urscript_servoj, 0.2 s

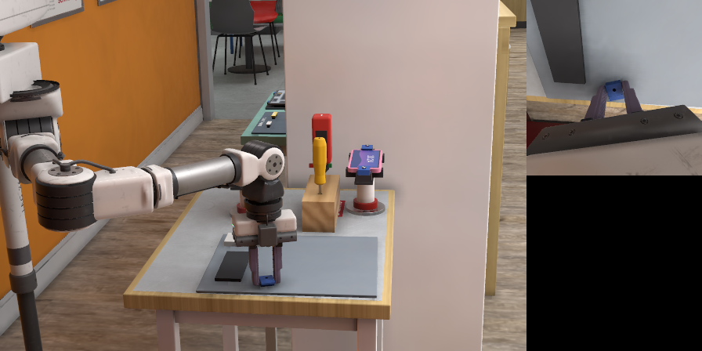R joints 66 89 -92 112 -92 88 -59, 694 -79 21, 0 -1 -100, 96 27 0, 29. Torso joints 631. Base. Camera 859 -1476 665, -11 95 -30, 99 11 -3
servoj([1.1480, 1.5595, -1.6078, 1.9583, -1.6038, 1.5443, -1.0357])
rq_move(188)
set_torso([0.631])
set_base([0.000, 0.000, 0.0000])

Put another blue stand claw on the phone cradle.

rq_move(254)
set_base([0.000, 0.000, -0.0002])
